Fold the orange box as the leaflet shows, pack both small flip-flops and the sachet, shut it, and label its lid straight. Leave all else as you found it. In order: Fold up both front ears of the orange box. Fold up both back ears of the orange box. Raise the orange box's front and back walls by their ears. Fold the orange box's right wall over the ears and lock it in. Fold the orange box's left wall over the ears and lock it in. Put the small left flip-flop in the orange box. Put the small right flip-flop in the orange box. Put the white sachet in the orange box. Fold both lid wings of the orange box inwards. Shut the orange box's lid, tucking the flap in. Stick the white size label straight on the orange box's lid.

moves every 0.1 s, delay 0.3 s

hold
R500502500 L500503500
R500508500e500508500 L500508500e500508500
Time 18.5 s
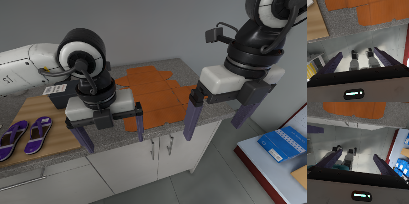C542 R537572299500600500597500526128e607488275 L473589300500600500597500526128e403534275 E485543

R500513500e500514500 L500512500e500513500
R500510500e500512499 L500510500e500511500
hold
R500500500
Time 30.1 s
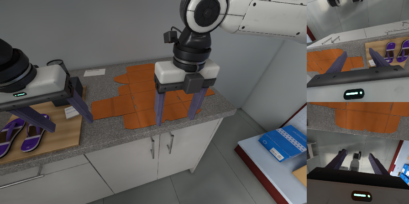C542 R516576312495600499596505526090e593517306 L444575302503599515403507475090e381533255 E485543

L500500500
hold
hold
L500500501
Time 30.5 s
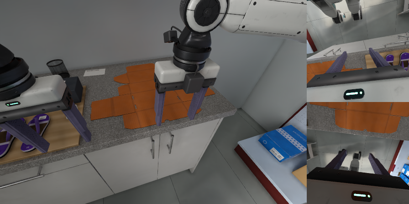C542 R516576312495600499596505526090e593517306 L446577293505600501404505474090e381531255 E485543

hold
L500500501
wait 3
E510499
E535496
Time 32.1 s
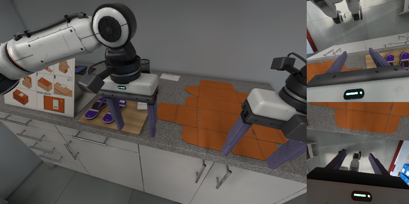C538 R560578288495600502594505467090e621518240 L491578312505600498406505533090e416532317 E520539

hold
hold
hold
hold
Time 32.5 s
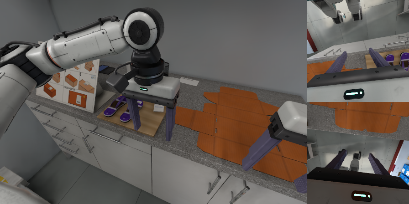C538 R565578282496600502591505458090e621519228 L499578313505600498409505542090e425533324 E525538

B500500494
B500500484
L500500500 B500500473
L501500500 B500500462
R501500500 B500500452
R501500499500501500500 B500500444
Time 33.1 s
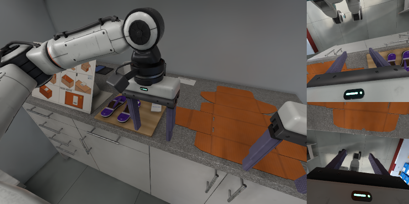C538 R565578282496600502591505458090e621519229 L499578313505600498409505542090e424533323 E525538

B500500437
B500500431
B500500427
B500500425
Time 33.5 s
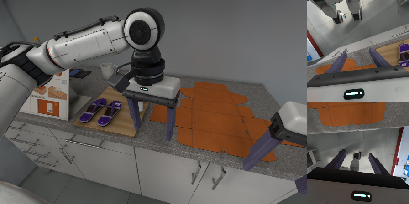C538 R565578282496600502590505457090e621519231 L500578313505600497409505542090e422533322 E525538

B500500424
B500500424
B500500426
B500500430
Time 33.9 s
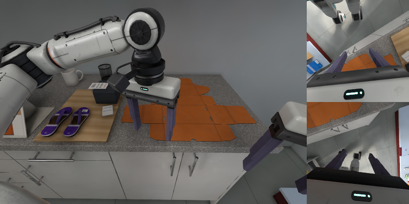C538 R565578282496600502590505457090e621519232 L500578313505600497409505542090e422533322 E525538

B500500436
L500500500 B500500444
B500500452
B500500461
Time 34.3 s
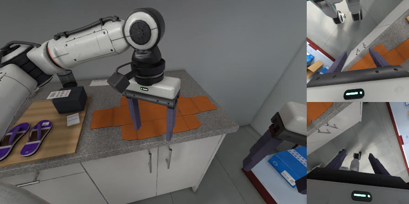C538 R565578282495600502590505457090e621519231 L499578313505600497409505542090e422533322 E525538

B500500471
L499500500 B500500482
R499500501
B507500499
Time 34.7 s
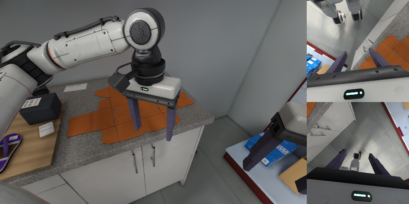C538 R565578282495600502590505458090e621519229 L500578313505600497409505542090e424533323 E525538

B520500501
B534500500
B545500500
B553500500
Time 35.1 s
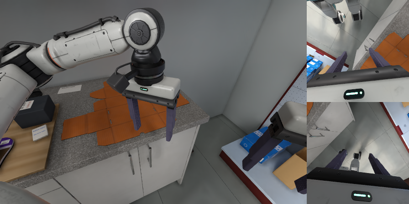C537 R565578282496600502590505457090e621519228 L500578313505600498409505542090e425533324 E525538

B558500500
B560500500
B558500500
B552500500
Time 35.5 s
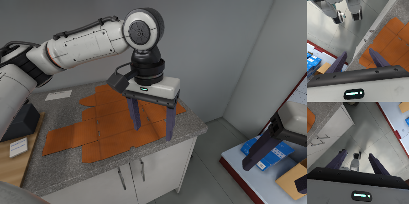C538 R565578282496600502590505457090e620519225 L499578313505600498409505542090e424533321 E525538

B544500500
B533500500
L499499499 B520500500
hold
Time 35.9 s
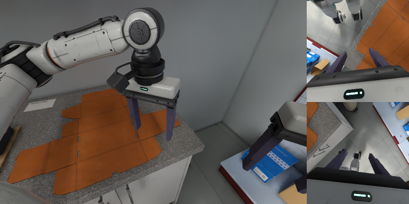C538 R565578282495600502590505457090e620518225 L499578313505600497409505542090e424533321 E525538

B500500506
B499500517
B500500529
R500501502500499500500 B500500539
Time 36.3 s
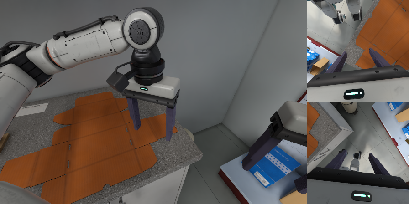C538 R565578282495600502590505457090e621518228 L499578313505600497409505542090e425533324 E525538

R499500501 L499500500 B501500548
B501500556
B500500564
B500500570
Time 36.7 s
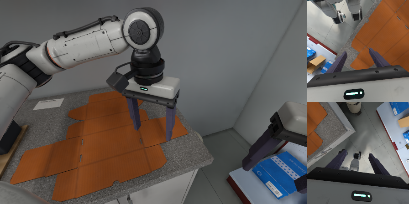C538 R565578282495600502591505458090e621519226 L499578313505600498409505542090e427533325 E525538

L499500500 B500500574
L499500500 B500500576
B500500577
R499500500 B500500576
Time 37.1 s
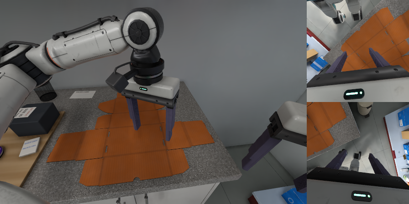C538 R565578282495600502591505458090e621519225 L499578313505600498409505542090e428533326 E525538

B500500573
R500500500 B500500569
B500500564
B500500557
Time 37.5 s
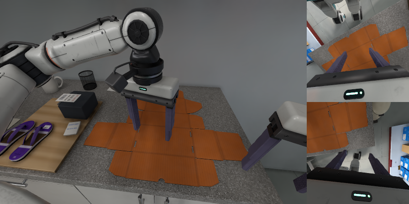C538 R565578282496600502591505458090e621519225 L499578313505600498409505542090e428533326 E525538

B500500548
L501500500 B500500539
B500500529
R501500499 B500500518
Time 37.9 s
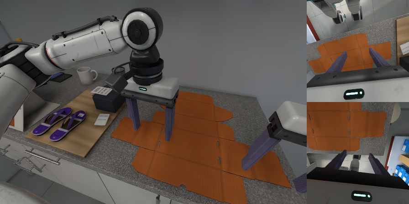C538 R565578282496600502591505458090e621519226 L499578313505600498409506542090e427533325 E525538

L501500500
hold
hold
hold
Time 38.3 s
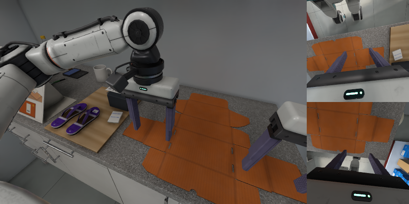C538 R565578282496600502591505458090e621519228 L499578313505600497409506542090e425533324 E525538

hold
R501521500500499500500 L502521498500499500500
R503543501 L504543496
R504552501500499500500 L505551495500499500500
R503549501500499500500 L505549495500498500500
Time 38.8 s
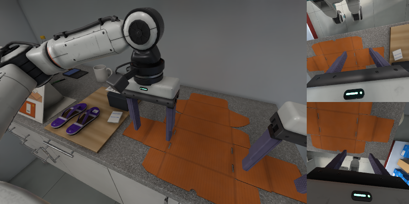C538 R565578282496600502591505458090e621519228 L499578313505600498409505542090e425533324 E525538

R502546500500499500500e503518501 L503546496
R501541500 L501541498
R500529500 L500529500e498511498
R500518500 L500518500e498504499
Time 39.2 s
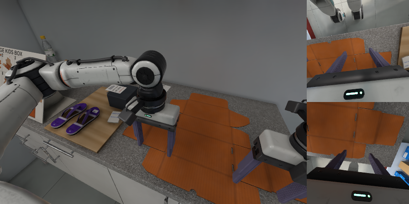C538 R566599283495600502591505460090e623528229 L501599311504600497408505540090e425543324 E525538

R500508500 L500508500
R500507500500500501500 L500507500
hold
hold
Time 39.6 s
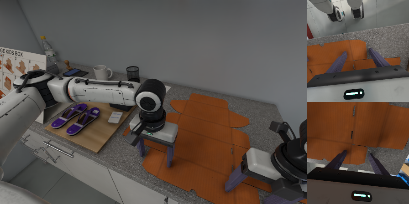C538 R567612283496600502592504460090e623534231 L502612311504600498408505539090e425548324 E525538

R499503500 L500503499
R497500500 L500501498
R493500502 L504500496
R490500503 L507500495
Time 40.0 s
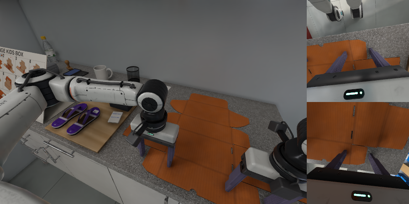C537 R567612283497600502592503460090e623533232 L502612311503600499408503539089e426548325 E525538

R488500504 L510500494
R490499504 L510499495
R492493503 L508493496
R492486503502499503500 L509486496499500497500
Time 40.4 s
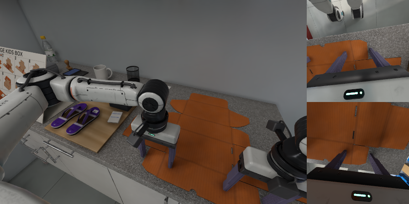C538 R565611283496600502592504460090e622533232 L503611310503600498408504539090e427548325 E525538

R490481504503499505500 L510482496498500494500
R488481505503499507500 L512481495497500492500
R487482506504500509500 L513482494496500491500
R485483507505500512500 L515482493495501489500
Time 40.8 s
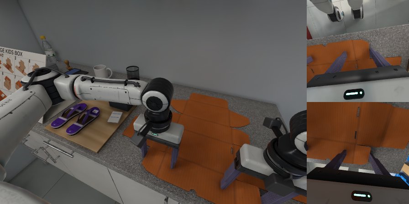C538 R563609284497600501592503460092e621532234 L504609309502600499408503539092e429547325 E525538

R481483508506499514500 L519482492494501486500
R477483510507499516500 L523483490493500484500
R474487511507500516500 L526487489493500484500
R474494512506500515481e502507495 L528494488493500485481
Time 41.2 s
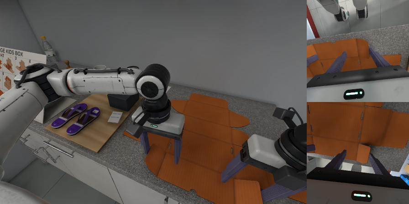C538 R560601285488599505591513461091e623531230 L507601308511599495409512539091e427545325 E525538

R476506511503500511500 L525506489495500490500
R480518509502500506465 L520518491497501495465
R487526506 L513529495
R492526504501500502491 L507534498498500498466
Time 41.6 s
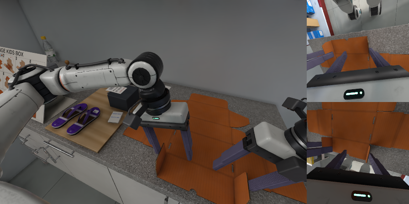C537 R551593289471595513587532463090e624532228 L517593304530595488413532537089e424546325 E525538

R494522502 L505523497e496509498
R495521501 L504521497e499508498
R497514501 L503513499e500505499
R500503501 L500503500e499500500
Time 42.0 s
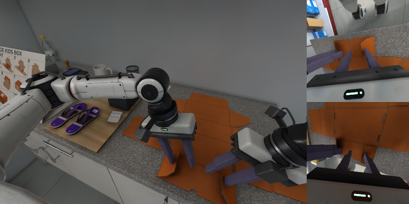C538 R545601291466593514585537463050e623536230 L523601301533593485414537536050e427551324 E525538

R505490499 L496490502e496495500
R511477499500500500520 L492477507500500500520
R520468504499500497500 L489468518502500503500
R529469511497499493540 L488469529503500507540
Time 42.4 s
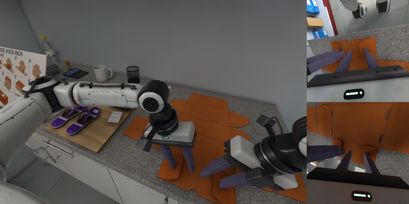C538 R544606292466593515585537463050e623538232 L524606301534593485415537536050e427553324 E525538

R536477522496499491500 L491477541504500509500
R539487531496500491500e490487517 L495487549504500509500
R538499536496500492500e487491522 L500499552503500508500
R535509539497500492500e485497525 L504508553503500507500
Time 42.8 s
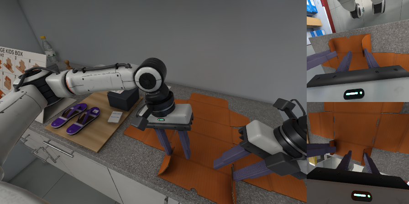C538 R552595294470595513587532463050e623533230 L519595308530595488413532537051e426546325 E525538

R534513541498500492500e483501527 L506513554504500507500
R535514541498500493500e480503530 L507513554504500507500
R534514542498501493500 L506514553504500507500
R532517539498501493500 L506516550504500506500
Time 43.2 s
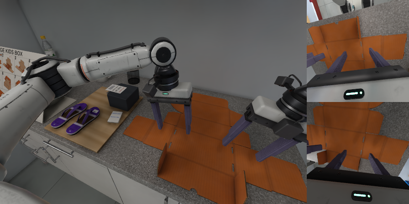C538 R569593309482598507590519462090e618529239 L518593330518598491410519538090e434542326 E525538

R524525528499500494500 L504525537504500504500
R514531517500500496500 L503531522503500502500
R506523508 L502523510502500501500
R502510503 L501510503
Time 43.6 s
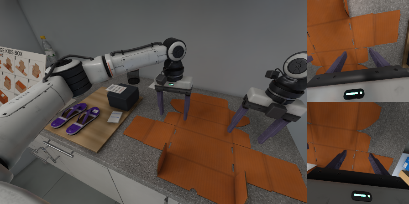C538 R583599327492600502592509461090e608531252 L521599353507600495408508539090e448541326 E525538

R501503501
hold
L500500501
hold
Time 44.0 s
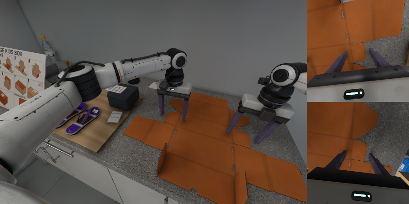C538 R587608331495600502592506461090e604536256 L522608359505600497408505539090e452545326 E525538

R500501500 L500501500
R499506502 L502506500
R498511504 L504511501500499500500
R495508504 L506509499
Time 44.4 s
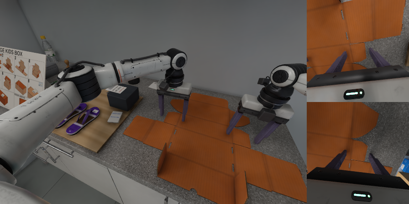C538 R587608331495600502592505461090e604536256 L522608359505600498408505539090e452545326 E525538

R492502504 L508503497
R490501504500499500500 L510501495e509497500
R492500504e495497503 L510500496
R493494503 L509494496
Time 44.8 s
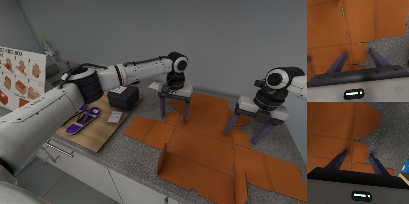C538 R586611333495600502592505461090e603538258 L524611359505600498408505539090e454546326 E525538

R491486504501500502500 L509486496499501497500
R489482504502500505500 L510482495498501495500
R487481505503499507500 L511482494497501494500
R486483505504499509500 L513483493496500492500
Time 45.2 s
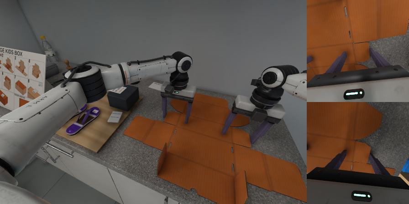C538 R585610333497600501592503461091e601537259 L525610358503600498408503538091e456545325 E525538

R484483506505499511500 L515483493496500489500
R480483508505499513500 L519482491495501486500
R476483510506499515500 L523483489493501485500
R473488511506500516500 L526488488493500485500
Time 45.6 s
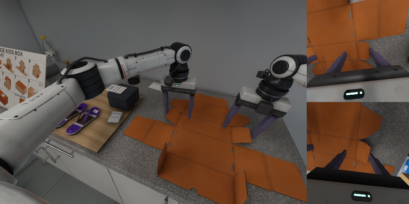C538 R582601335490599505591511461091e602534258 L528602358510599496408511538091e455542326 E525538

R473495511506500515482e505508497 L527495488493500486481
R475507510504500510500e501508500 L524507489495500491500
R480518508501500505465 L520519491497500496465
R488529505 L512529495
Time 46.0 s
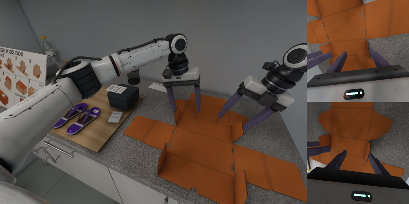C537 R574593339472595513588531463090e604534257 L536593354529595489412531537090e452543327 E525538

R493530504500500502478 L505536498498500499462
R494523503 L506525498
R494520501 L505521497
R497514501 L503514499
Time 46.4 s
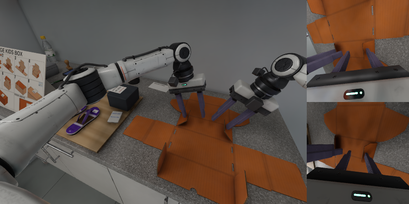C538 R566600341466593514586536463049e602538257 L543600351533593486414536536054e455546325 E525538

R501504500 L500505500
R505491498 L498497501e497495501
R509479495500500500491 L496491502
R510470488499500498500 L494486503
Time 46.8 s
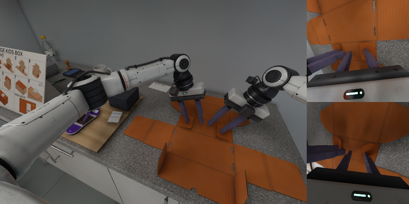C538 R565606342466593515586537464049e602542259 L545606350535593485415538536049e456551325 E525538

R508469478498500495480 L494484502500500500490
R506472468497500492500e516474482 L494484503500500501500
R503476460497500491500 L493483503501500502500
R497484456498500491500 L490482504502500504500
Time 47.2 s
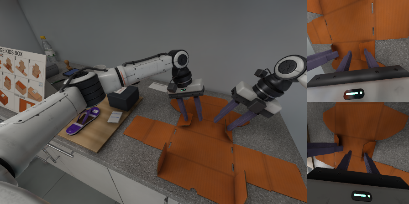C538 R568597338468594514586535463049e605538256 L543603351534593485415537536049e454549325 E525538

R492494454500500492500 L488482506503500507500
R489499453501501492500 L488486507503500509490
R488501453500501492500 L490491509503500509500
R487501453500500492500e508489483 L491497510502500508500
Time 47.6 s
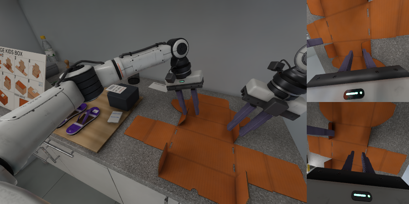C538 R568588320481597512590522462030e613529246 L539595353530594487413533537039e453545326 E525538

R486501453501500492500e505486485 L492502512502500508500
R486501453501501492500 L493503512502501509500
R488503454500501492500 L493504512502500509500
R490509463500500494500 L494504512502500509500
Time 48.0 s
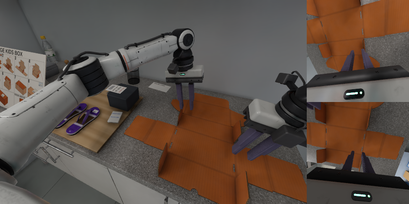C538 R563588299494599515592511462030e619525236 L534592357518598491410520538029e458539325 E525538

R492515472500500495500 L494503511502500508500
R496513484 L496502507501500505500
R498506494
R499502499499500500500
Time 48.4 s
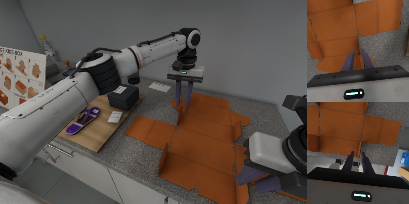C538 R558591281505598517592502461030e620521232 L532593362504600493408507539029e468536323 E525538

hold
hold
hold
hold
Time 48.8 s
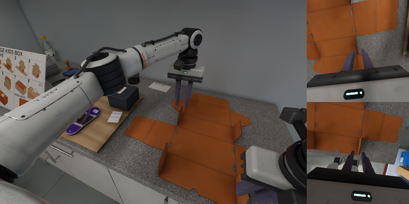C538 R557593278507598516592500461030e619521233 L531593363501600493408504539029e471536321 E525538

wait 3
R501508501500500500490 L502516501500500500494
R502517502 L504532502
R502520503 L505539502500501500500
R502518502 L504535503
R501510501 L502521502
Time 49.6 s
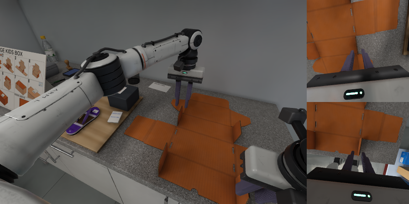C538 R557595279507598516592500461030e619522234 L531596363502600494408504539029e472537322 E525538

hold
R500500500
R500500500500500500489 L500499500500500500476
hold
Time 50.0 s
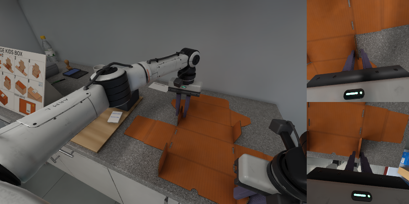C538 R558602279507599516592500461020e620526235 L533610364501600493408504539023e474544320 E525538

hold
hold
hold
hold
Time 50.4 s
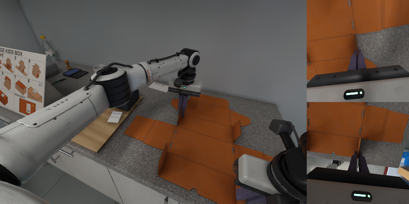C538 R558602279507599516592500461007e620526235 L533610364501600494408504539002e474544320 E525538

R500500500500500500497
hold
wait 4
R502496503495501502500
R505489509487501505500
